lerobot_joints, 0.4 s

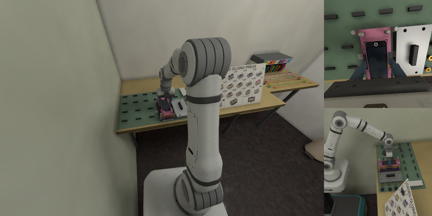R joints -7 23 105 0 53 1, 562 61 929, 0 0 -100, 10 -99 0, 64. Torso joints 423. Camera 5 142 1456, 69 -7 -72, -10 -99 0
{"j1.pos": -6.9, "j2.pos": 22.6, "j3.pos": 104.9, "j4.pos": 0.1, "j5.pos": 52.6, "j6.pos": 1.0, "grip.pos": 58, "t1.pos": 422.8}

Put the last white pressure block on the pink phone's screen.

{"j1.pos": -2.3, "j2.pos": 25.0, "j3.pos": 95.0, "j4.pos": 0.1, "j5.pos": 60.0, "j6.pos": -3.6, "grip.pos": 52, "t1.pos": 422.8}
